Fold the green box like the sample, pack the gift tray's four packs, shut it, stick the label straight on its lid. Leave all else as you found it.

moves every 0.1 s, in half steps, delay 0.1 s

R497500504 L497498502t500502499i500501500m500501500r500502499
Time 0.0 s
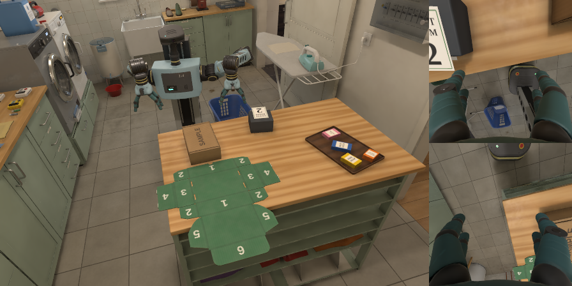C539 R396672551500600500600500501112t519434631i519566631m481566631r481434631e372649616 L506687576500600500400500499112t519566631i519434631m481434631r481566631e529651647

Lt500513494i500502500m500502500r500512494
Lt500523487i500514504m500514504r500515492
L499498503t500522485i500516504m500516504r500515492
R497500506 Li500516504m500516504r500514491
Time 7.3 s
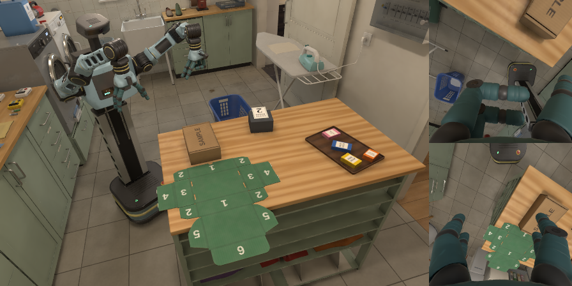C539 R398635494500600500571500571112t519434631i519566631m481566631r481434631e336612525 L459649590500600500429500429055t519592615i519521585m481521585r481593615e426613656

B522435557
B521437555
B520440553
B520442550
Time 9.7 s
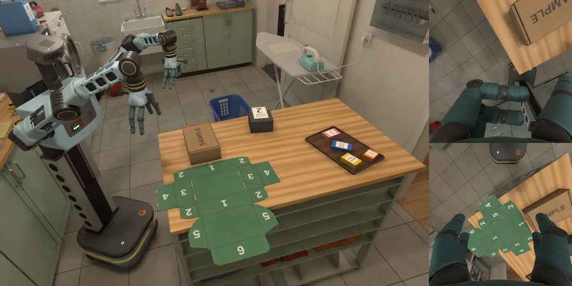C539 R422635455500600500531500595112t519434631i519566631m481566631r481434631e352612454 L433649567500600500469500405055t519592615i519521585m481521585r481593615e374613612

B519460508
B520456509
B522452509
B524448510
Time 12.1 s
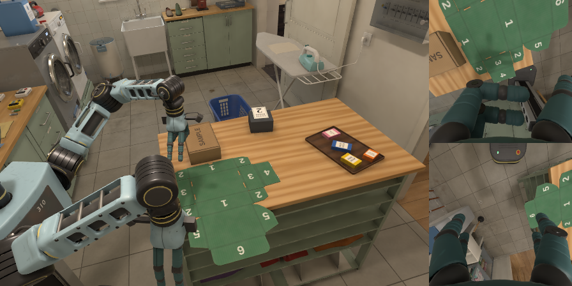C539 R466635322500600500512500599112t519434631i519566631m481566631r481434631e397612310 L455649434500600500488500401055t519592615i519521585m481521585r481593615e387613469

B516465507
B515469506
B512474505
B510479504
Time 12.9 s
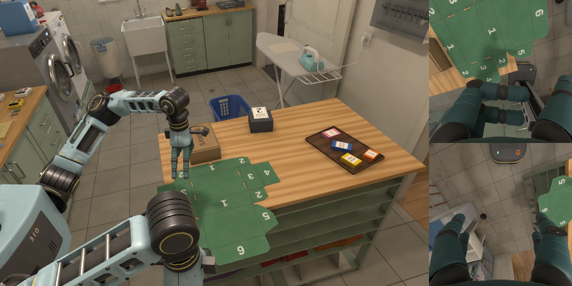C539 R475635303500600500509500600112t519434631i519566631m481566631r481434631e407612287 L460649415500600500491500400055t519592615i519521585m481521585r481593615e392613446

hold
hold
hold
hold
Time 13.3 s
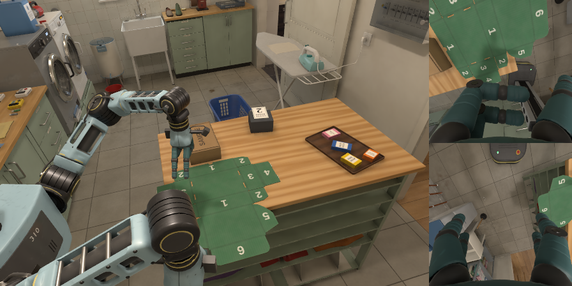C539 R475635304500600500509500600112t519434631i519566631m481566631r481434631e407612287 L460649416500600500491500400055t519592615i519521585m481521585r481593615e392613446

hold
hold
hold
hold
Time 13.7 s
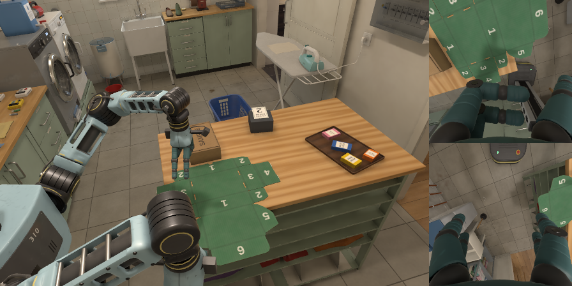C539 R475635304500600500509500600112t519434631i519566631m481566631r481434631e407612287 L460649416500600500491500400055t519592615i519521585m481521585r481593615e392613446

B501499501
B502497505
B505493511
B508489517
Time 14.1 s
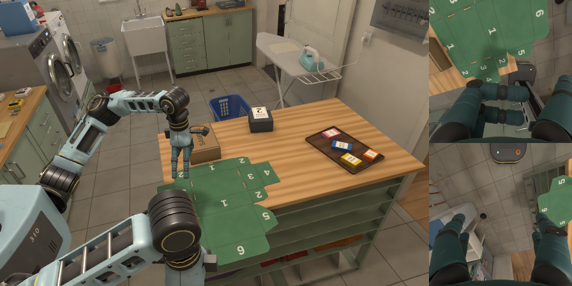C539 R476635304500600500508500600112t519434631i519566631m481566631r481434631e408612287 L460649416500600500492500400055t519592615i519521585m481521585r481593615e391613445

B511486522
B514483527
B516480532
B519476538
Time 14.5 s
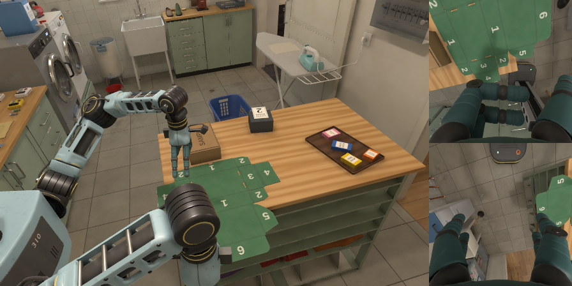C539 R484635308500600500499500600112t519434631i519566631m481566631r481434631e418612285 L458649418500600500501500400055t519592615i519521585m481521585r481593615e388613441

B522473543
B524471548
B526468552
B529465556
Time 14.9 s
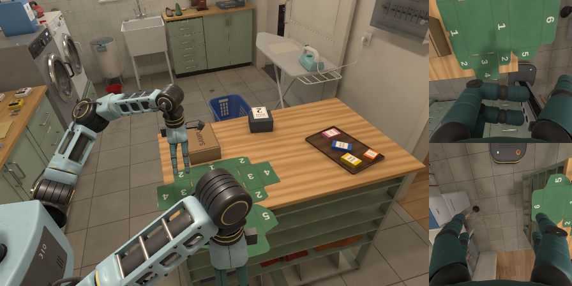C539 R496635316500600500485500599112t519434631i519566631m481566631r481434631e435612284 L455649421500600500515500401055t519592615i519521585m481521585r481593615e382613434

B531463560
B533461564
B535458568
B537456572
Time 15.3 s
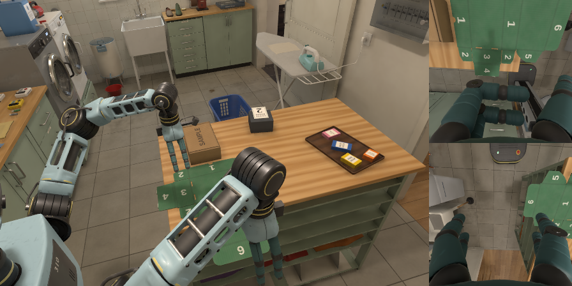C539 R509635328500600500468500595112t519434631i519566631m481566631r481434631e451612285 L451649425500600500532500405055t519592615i519521585m481521585r481593615e377613426

B539455574
B540454576
B541453579
B542452581
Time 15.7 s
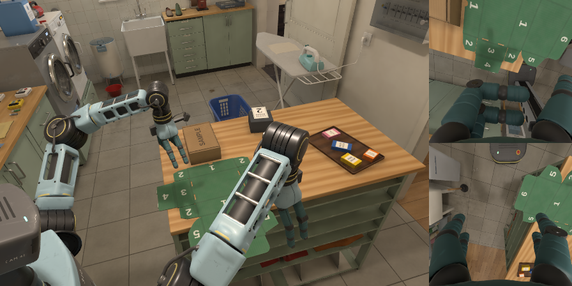C539 R525635350500600500445500583112t519434631i519566631m481566631r481434631e483612295 L444649428500600500555500417055t519592615i519521585m481521585r481593615e372613409

B543450582
B544449583
B545449584
B545450585
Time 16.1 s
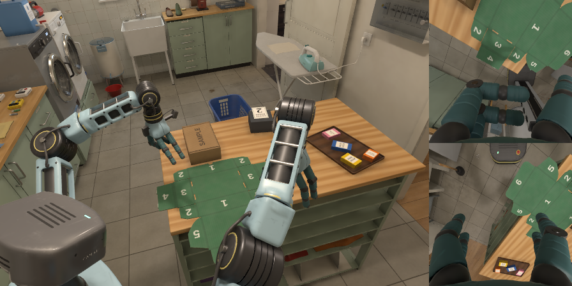C539 R535635374500600500425500566112t519434631i519566631m481566631r481434631e508612311 L436649429500600500575500434055t519592615i519521585m481521585r481593615e372613393

B544450585
B544449584
B544449583
B543450582
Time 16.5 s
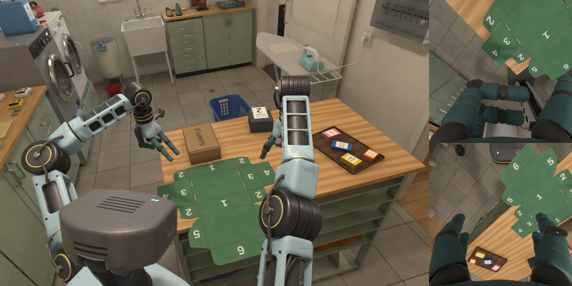C539 R538635401500600500411500545112t519434631i519566631m481566631r481434631e528612333 L428649429500600500589500455055t519592615i519521585m481521585r481593615e375613377

B542452581
B541453579
B540454577
B539455574
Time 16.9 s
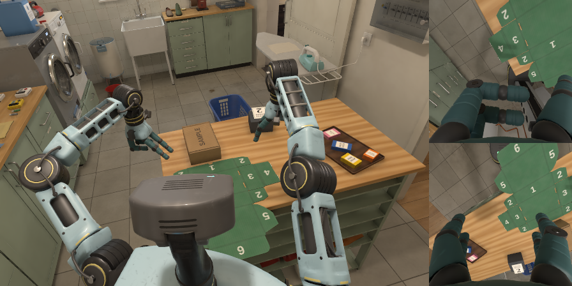C539 R534635426500600500402500522112t519434631i519566631m481566631r481434631e541612357 L421649427500600500598500478055t519592615i519521585m481521585r481593615e382613363

B537456571
B535458568
B533461565
B532463561
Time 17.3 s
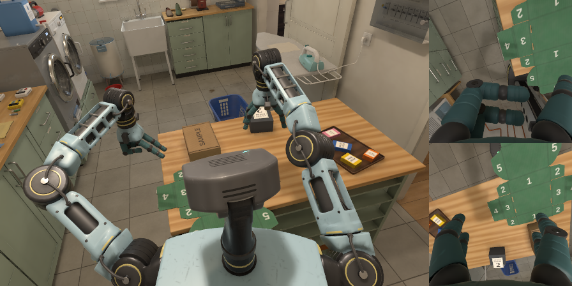C539 R526635447500600500400500501112t519434631i519566631m481566631r481434631e548612381 L416649423500600500600500499055t519592615i519521585m481521585r481593615e391613353

B529465557
B526467553
B524470548
B522473543
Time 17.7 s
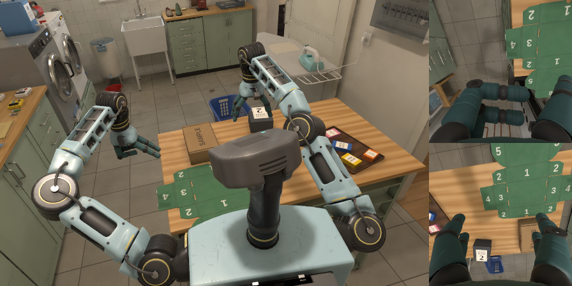C539 R517635461500600500401500484112t519434631i519566631m481566631r481434631e549612399 L412649420500600500599500516055t519592615i519521585m481521585r481593615e399613346

B519477538
B516480533
B514483528
B511486522
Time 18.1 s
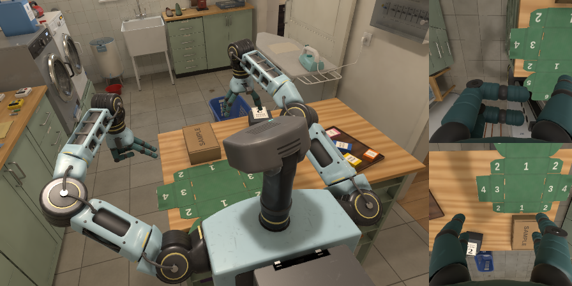C539 R511635469500600500403500475112t519434631i519566631m481566631r481434631e549612409 L410649418500600500597500525055t519592615i519521585m481521585r481593615e403613343

B508489516
B505492511
B503496506
hold
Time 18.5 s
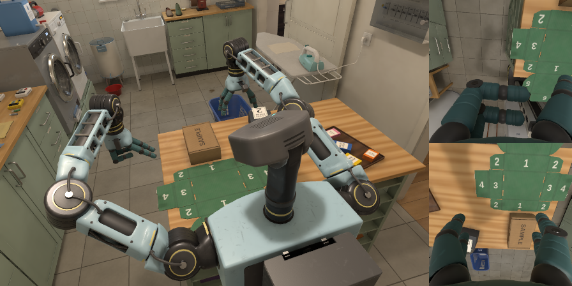C539 R508635473500600500404500471112t519434631i519566631m481566631r481434631e548612416 L409649417500600500596500529055t519592615i519521585m481521585r481593615e407613342

hold
hold
hold
hold
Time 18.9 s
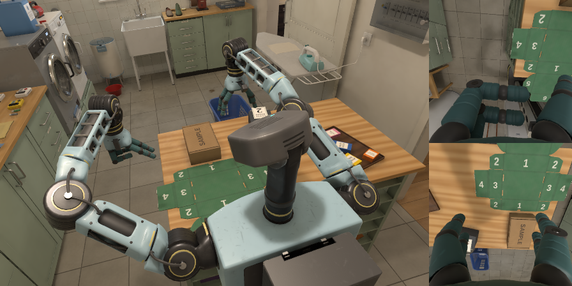C539 R507635472500600500404500471112t519434631i519566631m481566631r481434631e548612416 L409649416500600500596500529055t519592615i519521585m481521585r481593615e407613342

B499499500
B496492498
B490480496
B483467494
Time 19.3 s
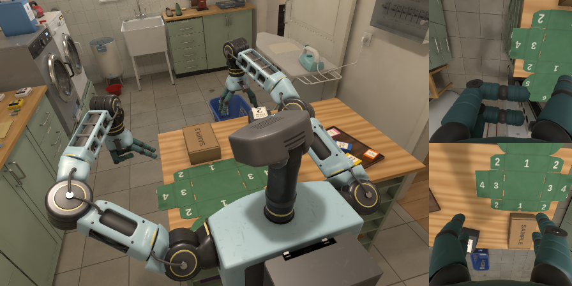C539 R510635472501600500404501471112t519434631i519566631m481566631r481434631e553612415 L412650417501600500596499529055t519592615i519521585m481521585r481593615e411613342

B478457492
B475451490
B473448489
B474450490
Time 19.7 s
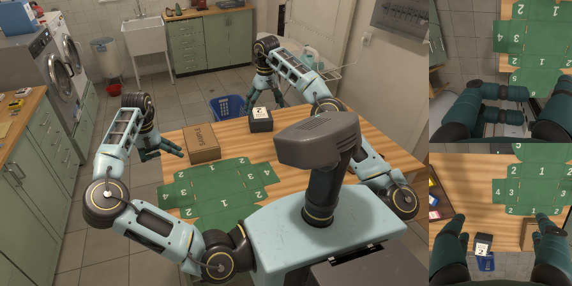C539 R540635468500600500403500474112t519434631i519566631m481566631r481434631e578612410 L440648415500600500597500526055t519592615i519521585m481521585r481593615e435613341

B477456491
B481465493
B487476495
B495489498
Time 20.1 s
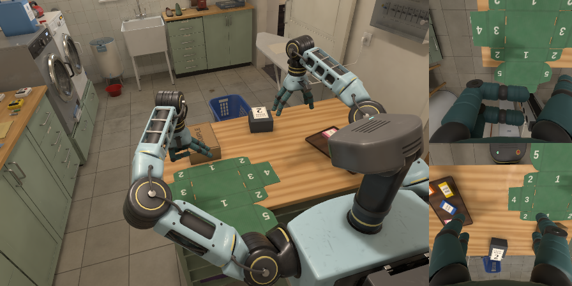C539 R560635464500600500403500476112t519434631i519566631m481566631r481434631e595612406 L459648414500600500597500524055t519592615i519521585m481521585r481593615e450613340

hold
hold
hold
hold
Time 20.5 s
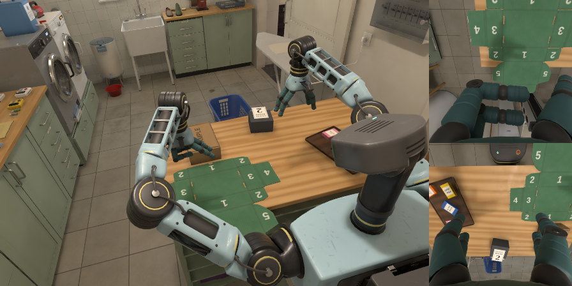C539 R559635465501600500403501476112t519434631i519566631m481566631r481434631e598612405 L458650414501600500597499524055t519592615i519521585m481521585r481593615e453613340

hold
hold
hold
hold
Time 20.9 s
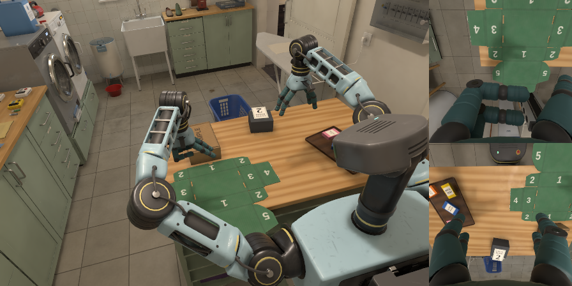C539 R561635464500600500403500476112t519434631i519566631m481566631r481434631e598612405 L460649414500600500597500524055t519592615i519521585m481521585r481593615e453613340

hold
hold
hold
hold
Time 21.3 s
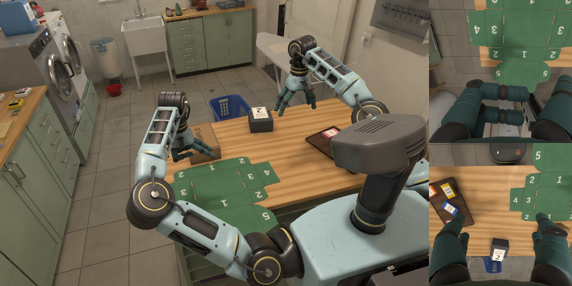C539 R561635464500600500403500476112t519434631i519566631m481566631r481434631e598612405 L459649414500600500597500524055t519592615i519521585m481521585r481593615e453613340

hold
R487528484500486500500 L505508518505500504500
R469554469500472500500e557466500 L510518538510500506500
R456576454500458500500 L512526555515498510500e507504533
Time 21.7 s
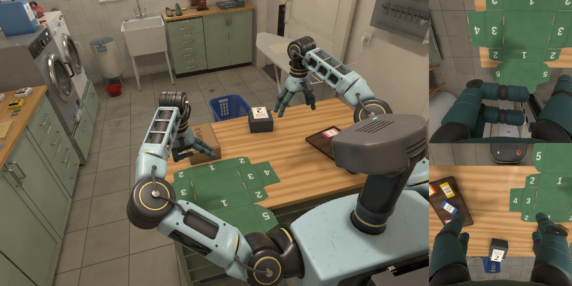C539 R558638463501600500404501471112t519434631i519566631m481566631r481434631e602609405 L460650416499600502597501524055t519592615i519521585m481521585r481593615e453613341

R445590442501448502500 L516532569518498511500e506510540
R434602436501442502500 L516536578521498513500
R427610431499438503500 L515538584522498515500
R424614430499436503500 L516540585524498514500
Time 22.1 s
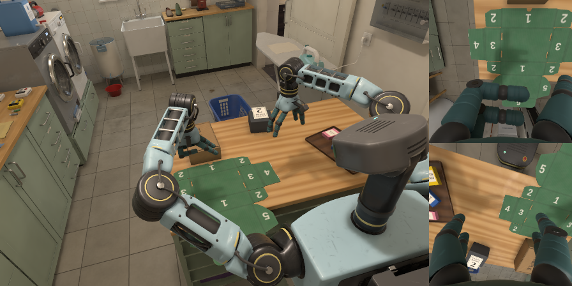C539 R550652455501600500415501447112t519434631i519566631m481566631r481434631e607607405 L461655427493599510597504525055t519592615i519521585m481521585r481593615e454614345

R425616432499434503500 L518540586524498514500
R425616432499434503500 L519540588524498514500e515518551
R426616434499434503500 L519540588525498516500
R426616434498436501500 L519540588525500516500
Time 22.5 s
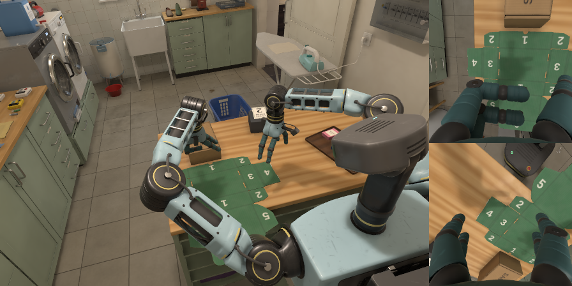C539 R537671444501600500440501420112t519434631i519566631m481566631r481434631e605610407 L463661441485597521596509527055t519592615i519521585m481521585r481593615e457615353

R431616438498442501500 L518540586525500516500
R443620447499450503500 L517540584524498514500
R463626463499468503500 L517538580523498512500
R484624479 L516532569520500512500
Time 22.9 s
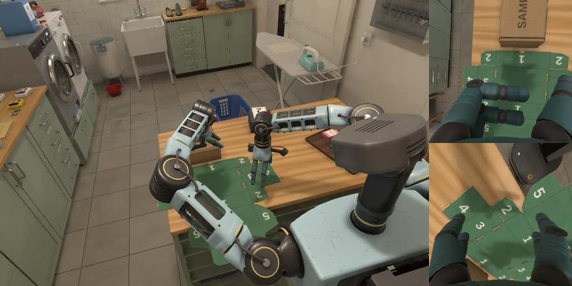C539 R526693435501600500469500405112t519434631i519566631m481566631r481434631e596620409 L466669457476591534594513530055t519592615i519521585m481521585r481593615e462618363

R497602490501494502500 L512524555517500509500
R503570496 L510516538511500508500
L506508519
hold
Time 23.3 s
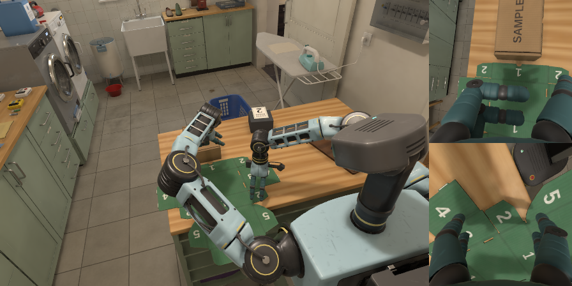C539 R525706434500600500472500404112t519434631i519566631m481566631r481434631e594626410 L467672465472588540594515531055t519592615i519521585m481521585r481593615e465619368

R502504499 L503500501503500501500
hold
R502500499
hold
hold
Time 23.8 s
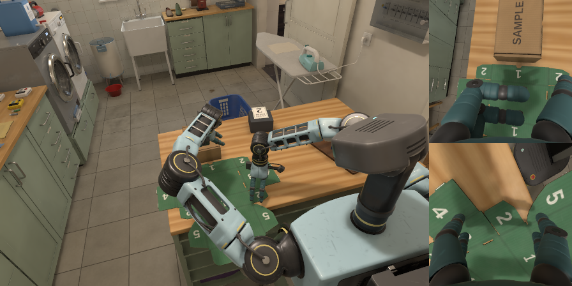C539 R525707434500600500472500404112t519434631i519566631m481566631r481434631e594627410 L467673465472587541594515531055t519592615i519521585m481521585r481593615e465619368

hold
R505498497
R507498496
R505498497
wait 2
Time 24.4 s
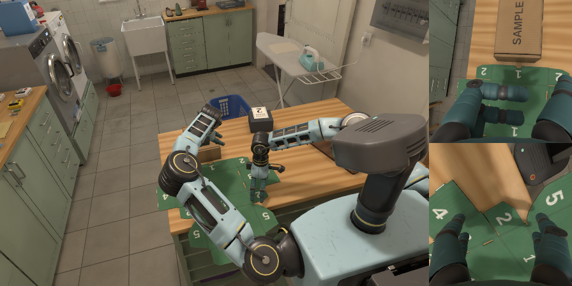C539 R525707434500600500472500404112t519434631i519566631m481566631r481434631e594626410 L467673465472587541594515531055t519592615i519521585m481521585r481593615e465619368

R502526499e497526506
R501550502500498500500e496542509
R501556502
R506544503500496500500
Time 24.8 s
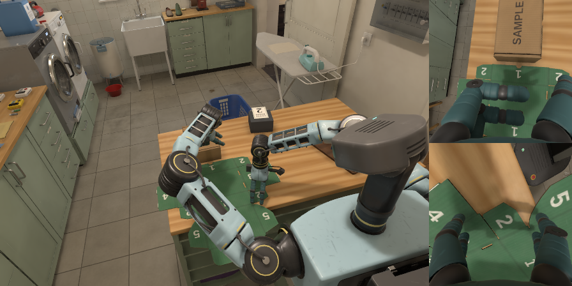C539 R525713434500600500472500404112t519434631i519566631m481566631r481434631e593631412 L467673465472587541594515531055t519592615i519521585m481521585r481593615e465620368

R529526511502486499500
R558514525503472501500
R579512538500460500500
R587512550500454500500
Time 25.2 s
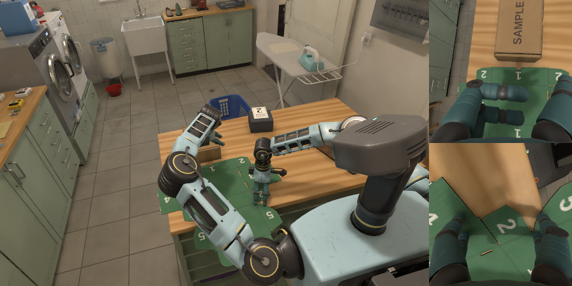C539 R531715437499600501484501401112t519434631i519568630m481568630r481434631e599631414 L467672465472587541594515531055t519592615i519521585m481521585r481593615e465620368

R587512557499450498500i500497501m500498501
R583512563499448498500m500497501
R576512567499448498500r500499500
R569512574499446498500i500496502m500496502
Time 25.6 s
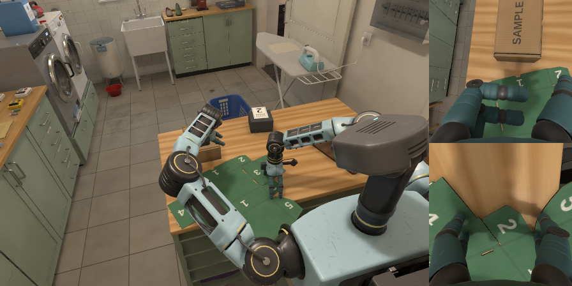C539 R542715445499600500508501400112t518434631i519568630m481568630r481434631e607631417 L467673465472587541594515531055t519592615i519521585m481521585r481593615e465620368

R561512580499444498500i500496502
R551512584501442497500i500495502m500496502
R539510579504440491500i500495502
R527510572508440486500m500495502
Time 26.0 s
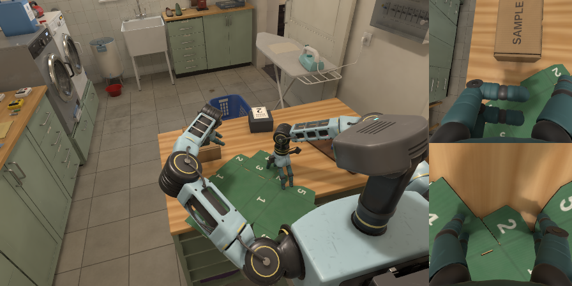C539 R551715459500600501541500409112t518434631i519567631m481568631r481434631e612636419 L467673465472587541594515531055t519592615i519521585m481521585r481593615e465620368

R513508564513442482500i500495502
R502508556518444479500
R493506550521446477500
R489506543523448476500i500499500m500494502
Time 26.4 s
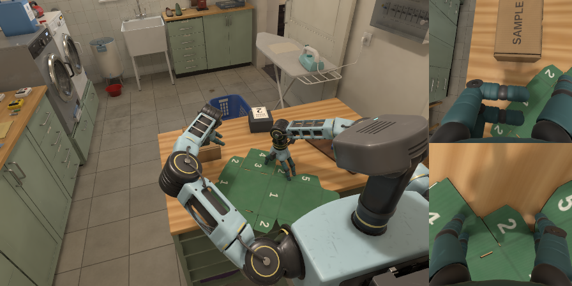C539 R552714468509599509567501426112t519434631i519563632m481568630r481434631e605639418 L467673465472587541594515531055t519592615i519521585m481521585r481593615e465620368

R490508531521458479500i500502499m500493502
R492508523516470484500i500503499r500500499
R496510514510482490500m500493502
R499510507506490494500m500492503
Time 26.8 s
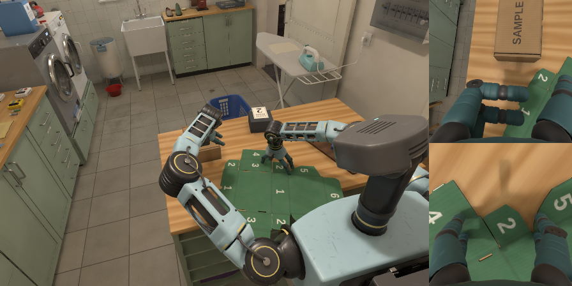C539 R550714472515597519579500439112t519434631i519565631m481568630r481433631e601640417 L467672465472587541594515531055t519592615i519521585m481521585r481593615e465620368

hold
Rr500501501
Rm500491504
hold
R500510504507490496500m500490504
R495510512515476489500r500501501
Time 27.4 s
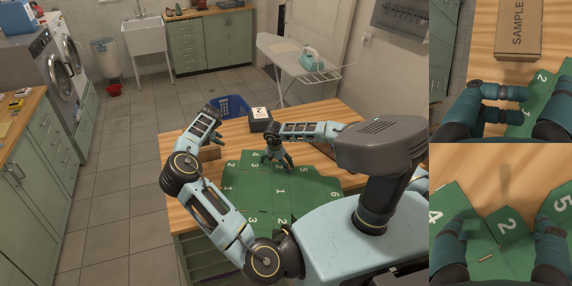C539 R550713473515597521580500440112t519434631i519566631m481568630r481434631e600640416 L467672465472587541594515531055t519592615i519521585m481521585r481593615e465620368

R487508518522462486500e494504497
R480508522521450488500m500489504
R472510520516444491500
R465510515511440496500 L503500501
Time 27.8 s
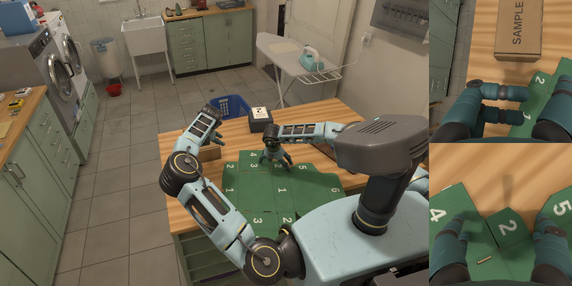C539 R548713476515593533590500457112t519434631i519566631m481567631r481434631e600639416 L467672465472587541594515531055t519592615i519521585m481521585r481593615e465620368

R456512507506438499500
R446512498504438500500
R439512488502438499500m500489504
R430512482502438499500
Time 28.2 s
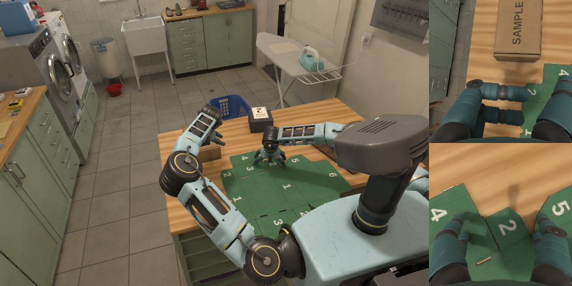C539 R542713477506592539599500485112t519434631i519566631m481567631r481433631e600639416 L467672465472587541594515531055t519592615i519521585m481521585r481593615e465620368

R425512473502438499500
R422512468503438501500m500489503r500502501
R424512462501438502500
R426512461500438500500
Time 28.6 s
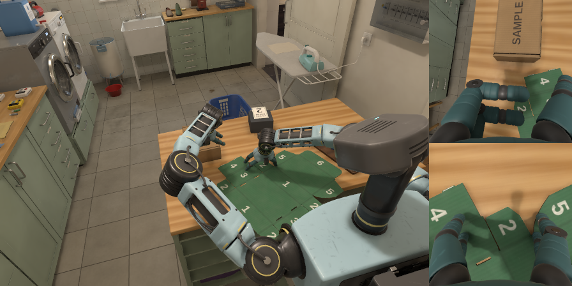C539 R529713473491592539598500522112t519434631i519566631m481566631r481433631e597641415 L467672465472587541594515531055t519592615i519521585m481521585r481593615e465620368

R435512465500444500500r500503501
R450512473501458502500r500503502
R469512481501472502500r500504502
hold
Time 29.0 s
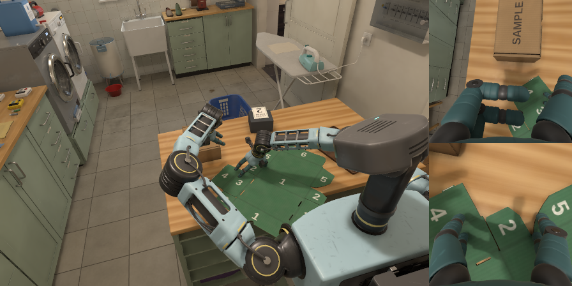C539 R519713469482592535589500546112t519434631i519566631m481566631r481433631e595643415 L467672465472587541594515531055t519592615i519521585m481521585r481593615e465620368

R492512493
Rm500489504r500504501
hold
Rr500504501
R494512494503494501500m500487504
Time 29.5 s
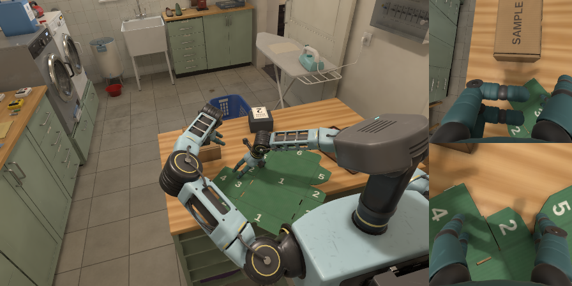C539 R518713468479592534586501551112t519434631i519566631m481567630r481434631e595643414 L467672465472587541594515531055t519592615i519521585m481521585r481593615e465620368

R483510486506480503500
R470510475510462506500
R461510467508448507500m500486505
R458510462506442503500
